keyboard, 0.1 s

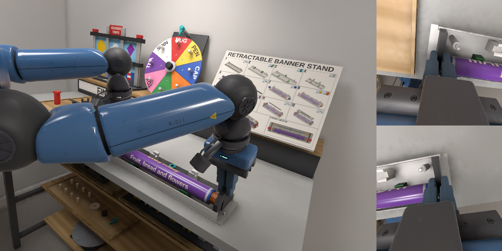R 129 274 421, 18 95 25, 83 -1 -56, 9. L -162 277 623, 8 99 12, 83 0 -56, 9. Base. Camera 1258, 5 32 95, 99 -15 0

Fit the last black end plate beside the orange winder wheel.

R> z15 L> r1 z15
